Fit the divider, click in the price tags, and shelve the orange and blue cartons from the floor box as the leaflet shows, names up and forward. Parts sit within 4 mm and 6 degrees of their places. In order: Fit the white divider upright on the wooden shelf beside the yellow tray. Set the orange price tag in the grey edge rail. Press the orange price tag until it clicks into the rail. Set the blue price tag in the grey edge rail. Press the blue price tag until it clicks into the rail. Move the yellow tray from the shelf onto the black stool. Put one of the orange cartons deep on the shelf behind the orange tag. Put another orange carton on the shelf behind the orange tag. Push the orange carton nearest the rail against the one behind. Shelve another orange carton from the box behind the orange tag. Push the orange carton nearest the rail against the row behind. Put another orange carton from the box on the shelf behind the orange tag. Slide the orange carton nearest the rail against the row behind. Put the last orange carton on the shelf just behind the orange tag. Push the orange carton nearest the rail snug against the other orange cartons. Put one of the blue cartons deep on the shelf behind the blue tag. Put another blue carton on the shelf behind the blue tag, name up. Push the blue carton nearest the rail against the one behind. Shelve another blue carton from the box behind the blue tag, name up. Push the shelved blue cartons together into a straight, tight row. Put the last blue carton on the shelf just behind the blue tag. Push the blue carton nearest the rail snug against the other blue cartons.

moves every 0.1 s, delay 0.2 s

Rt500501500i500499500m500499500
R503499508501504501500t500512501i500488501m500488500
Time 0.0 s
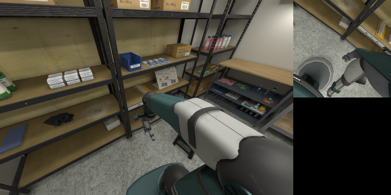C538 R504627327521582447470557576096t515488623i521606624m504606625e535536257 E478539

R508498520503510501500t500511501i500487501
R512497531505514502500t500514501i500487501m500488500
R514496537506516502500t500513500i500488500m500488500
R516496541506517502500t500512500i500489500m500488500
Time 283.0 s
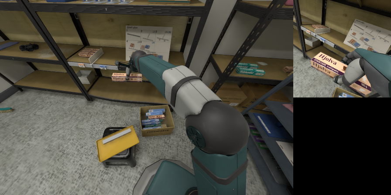C549 R467594382459591504501496600040t515519625i521574626m504574626e532544272 E535549

hold
hold
hold
B497500497
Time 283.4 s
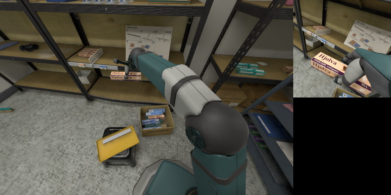C549 R467593381459591504501496600040t515519625i521573626m504574626e531544272 E535549

B491500491
B484500484
B478500477
R501499500 B472501470
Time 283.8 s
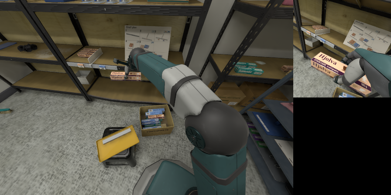C549 R467594381459591504501497600040t515519625i521573626m504574626e532544272 E535549

B466501464
B460501460
R500499499 B455502455
B450502448
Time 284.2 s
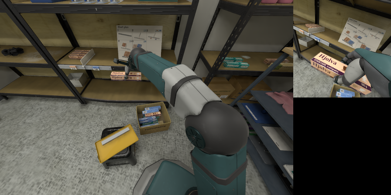C549 R467594381459591504501496600040t515519625i521573626m504574626e531544272 E535549

R502499500 B446503444
B441503440
B437504436
B434504434
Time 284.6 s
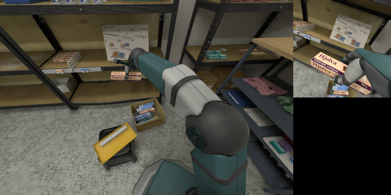C549 R467594381459591504501496600040t515519625i521573626m504574626e532544274 E535549

B432505431
B430505429
B427505427
R500499500 B426505427
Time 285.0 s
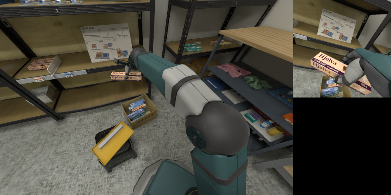C549 R467594381459591504501496600040t515519625i521573626m504574626e531544271 E535549

B426506425
B426506424
R501499500 B426506427
B428505429
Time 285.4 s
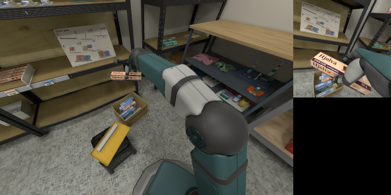C549 R467594382459591504501496600040t515519625i521573626m504574626e531544272 E535549

B430505430
B432505432
B434505434
B438504438
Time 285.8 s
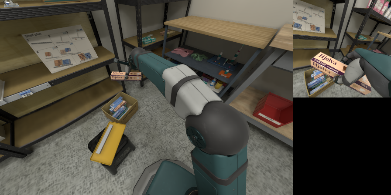C549 R468593382459591504501496600040t515519625i521573626m504574626e532544272 E535549

B442504443
R500499500 B447504447
R500499500 B451503451
B456503458
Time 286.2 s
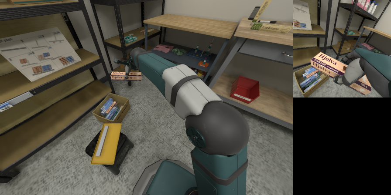C549 R468593382459591504501496600040t515519625i521573626m504574626e532544274 E535549

B461502463
B467502469
B473502476
R500500500 B479501483
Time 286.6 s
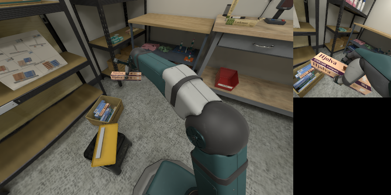C549 R467593382459591504501496600040t515519625i521573626m504574626e532544273 E535549

R499500499 B485501491
B492501495
R500498500
hold
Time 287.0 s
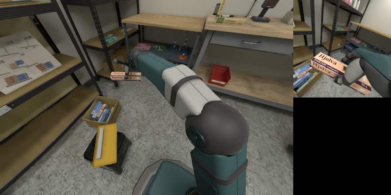C549 R467594381459591504501496600040t515519625i521573626m504574626e532544272 E535549

Rt502514497i499491498m501494498
hold
hold
hold
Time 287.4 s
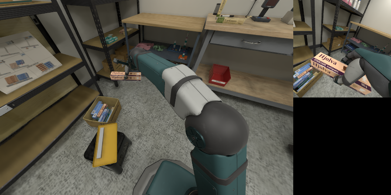C549 R467593381459591504501496600040t516519624i521573625m505573625e531544272 E535549

hold
hold
hold
B499500499
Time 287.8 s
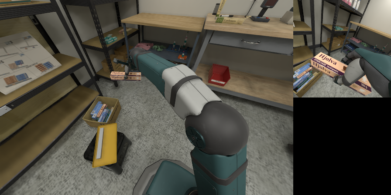C549 R467593381459591504501496600040t516518624i521573625m505573625e531544272 E535549

B496500495
B491500489
B485500482
B479500477
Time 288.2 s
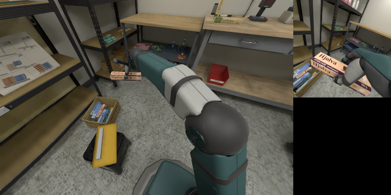C549 R467593381459591504501497600040t516518624i521573625m505573625e531544272 E535549

R501499500 B474500472
B469501466
R501499500 B464501459
B459501453
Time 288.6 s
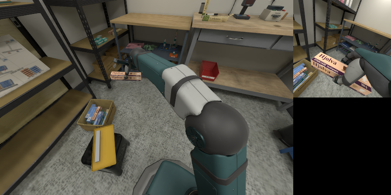C549 R467593381459591504501496600040t516519624i521573625m505573625e532544273 E535549

B455501448
R501499500 B452502440
R501499500 B448502434
B445503429
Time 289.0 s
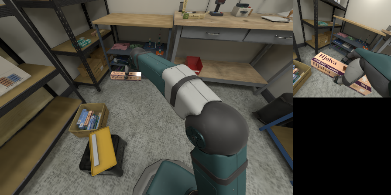C549 R467593381459591504501496600040t516518624i521573625m505573625e532544272 E535549

B442503425
R502499501 B440504421
Rt500514498m500496499 B438504419
B437504417
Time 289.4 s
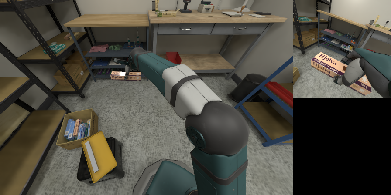C549 R467593382459591504501496600040t516518624i521573625m505573625e532544272 E535549

B436505416
B435505414
B435505416
B436505418
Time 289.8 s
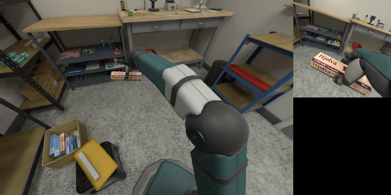C549 R467593382459591504501496600040t515518624i521573625m504574625e532544274 E535549

B437505418
B438505420
B440505422
B443505426
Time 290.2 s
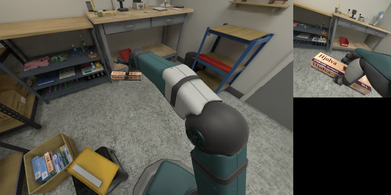C549 R468593382459591504501496600040t515518624i521573625m504574625e532544274 E535549

B446504431
B449504437
Rt502514497 B453503441
B457503446
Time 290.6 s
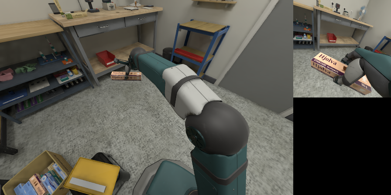C549 R468593382459591504501496600040t515518624i521573625m504574625e532544274 E535549

R500499499 B462503453
B466502459
R500499500 B471502467
R499500500 B476501474
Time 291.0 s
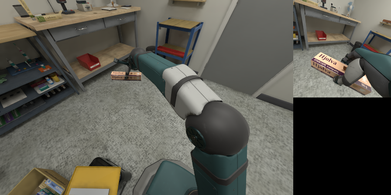C549 R467593381459591504501496600040t515518624i521573625m504574625e532544271 E535549

B482501481
B488501487
R500499500 B493501492
hold
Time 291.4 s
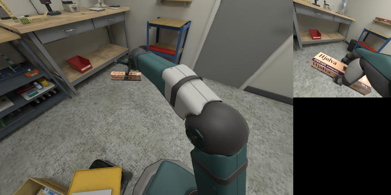C549 R467593381459591504501496600040t515519624i521573625m504573625e532544272 E535549

B500501503
B501501508
B500501514
B500501520
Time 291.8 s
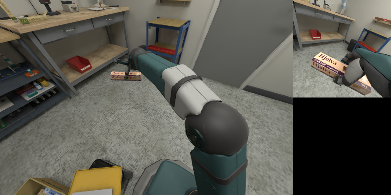C549 R467593381459591504501496600040t515519624i521573625m504573625e532544272 E535549

R499499499 B500501528
B500501534
B500501539
B500501545
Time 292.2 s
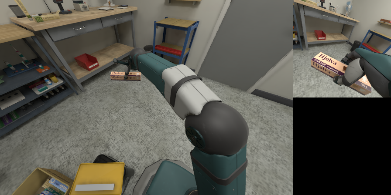C549 R467593381459591504501497600040t515519624i521573625m504574625e532544272 E535549

B500501550
R500499499 B499501555
B499501560
B499501564
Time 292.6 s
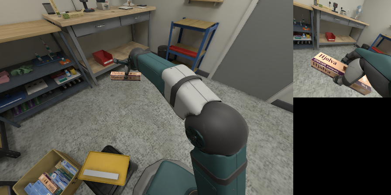C549 R467593381459591504501497600040t515519624i521573625m504574625e531544271 E535549

R499499500 B500501568
B499501572
B499501575
B499501577
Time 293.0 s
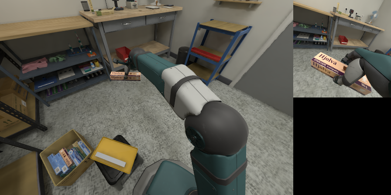C549 R466593381459591503501497600040t515519624i521573625m504574625e533544272 E535549

B500501580
R500499499500500500500 B499501582
B499501584
B499501586
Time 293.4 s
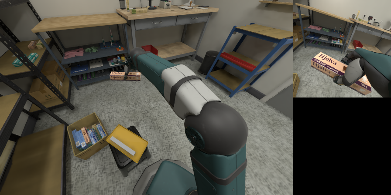C549 R466593381459591503501497600040t515519624i521573625m504574625e533544272 E535549

B499501587
B499501586
B499501586
B499502586
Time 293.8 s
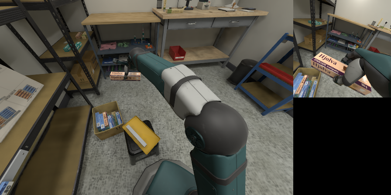C549 R466593381459591503501497600040t515519624i521573625m504574625e531544272 E535549

B498502585
B498502584
B499502582
B499502581
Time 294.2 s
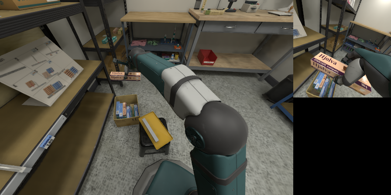C549 R466593381459591503501497600040t515519624i521573625m504574625e531544272 E535549

B498502576
B498502574
B498502571
B498502567
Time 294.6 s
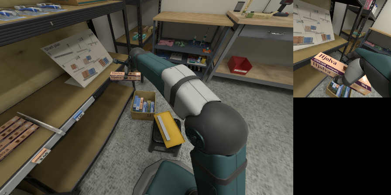C549 R466593381459591503501497600040t515519624i521573625m504573625e533544272 E535549

R501499500 B498502563
B498503560
B498503554
B499503549
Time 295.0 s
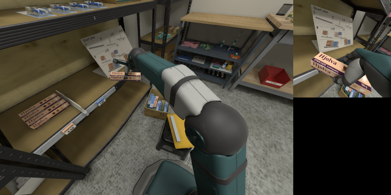C549 R466593381459591503501497600040t515519624i521573625m504573625e531544272 E535549

B499503545
R501499500 B499503539
B499503533
B499503527
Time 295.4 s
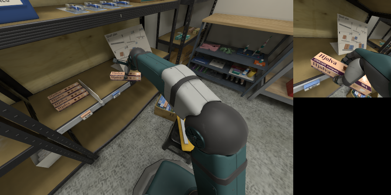C549 R467593381459591504501497600040t515519624i521573625m504573625e532544272 E535549

B499503521
B500503515
R501499500 B500503510
hold
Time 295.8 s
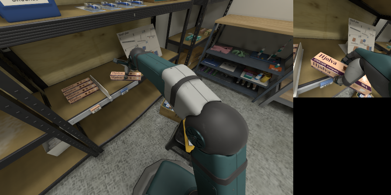C549 R467593381459591504501497600040t515519624i521573625m504573625e531544272 E535549

hold
hold
R498499498500499500500 B500500500
R487501492501495497500
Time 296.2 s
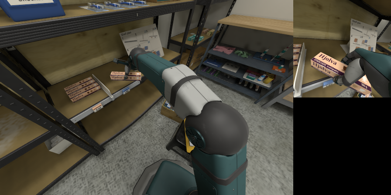C549 R467593381459591504501497600040t515519624i521573625m504574625e531544272 E535549

R475503485501489495500
R466505479502486493500
R462505476503484492500
R459504475503483492500
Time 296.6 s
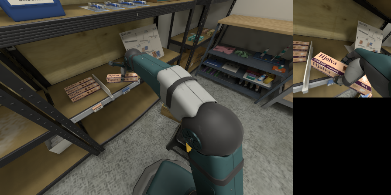C549 R458595376465594500487495599040t515519624i521573625m504573625e528545271 E535549

R459505475503483492500
R459505474503483493500
R459505474503483493500
R458505474503483493500
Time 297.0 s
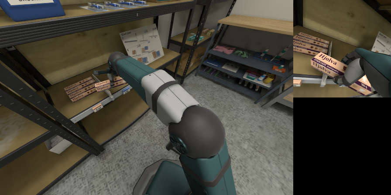C549 R439598364479598497459494591040t515519624i521573625m504573625e521548271 E535549

R459506474503483493500
R459506474504483494500
R459507476504484494500
R462509487503488495500
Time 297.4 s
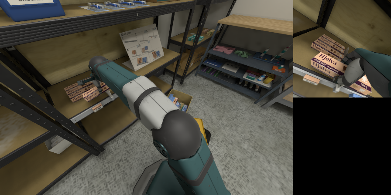C549 R424601355489599498440495580040t516519624i521573625m504573625e513553271 E535549

R467513498502492497500
R477516505
R487518506500499500500
R495519504
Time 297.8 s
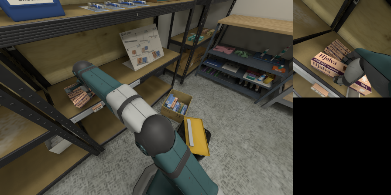C549 R411606353494600500429496571040t516519624i521573625m504573625e503563275 E535549

R499521501
R500519500
R500517500t501511498i500494499m499497499
R501510500t500504500i500498500m500499500
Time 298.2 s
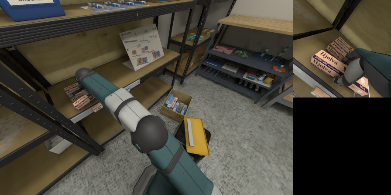C549 R409616354494600500430496571040t516518624i521573625m504574626e501565276 E535549

Rt500499500i500501500m500501500
Rt500497500i500503500m501503500
Rt500495500i500505500m500505500
Rt500494500i500507500m500507500
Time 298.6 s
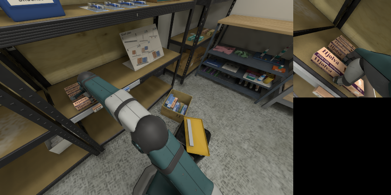C549 R410618354494600500430496571044t516516624i521575625m504575626e502565276 E535549

R500500500t499496500i500505500
Rt499499500m500503500
hold
hold
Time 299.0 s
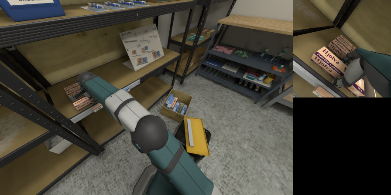C549 R410618354494600500430496571054t515512624i521581625m504582626e501565277 E535549

R501497499504499504500
R502494499509499508500
R503492498511499511500
R503493498511499511500
R503492498512499512500
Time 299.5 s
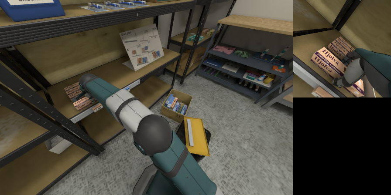C549 R410616354486599508430485569054t515512624i521581625m504582626e506558273 E535549

R502493498512499512500
R502494498511499510500
R501494499509499508500
R497496504505500505500
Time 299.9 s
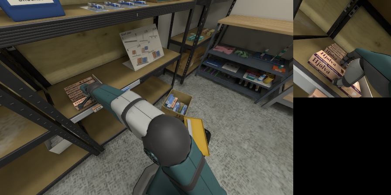C549 R410613354468591526434459563054t515512624i521581625m504582626e511551268 E535549

R492499509
R490501511
R490500510
R490500510
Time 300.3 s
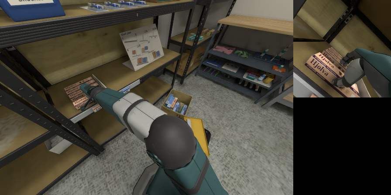C549 R408612356465588530436453561055t515511624i521581625m504582626e510553269 E535549

R490500510t501502500
R494500507
hold
Rt500502500
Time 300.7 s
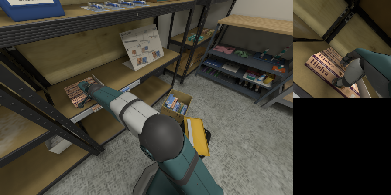C549 R404612360465589530436454561055t515511624i521581625m504582626e507557272 E535549

R500500500500500501500t500502500
hold
hold
R509494491
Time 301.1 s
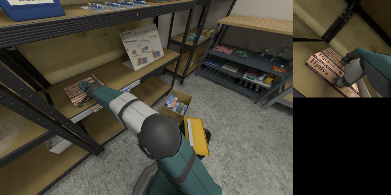C549 R404612361464588530436453561054t516512624i521581625m504582626e507557272 E535549

R518488483t499499500i500502500m500502500
R528485477t499498500
R534488475t500497500
R541491475500501500500t500498500
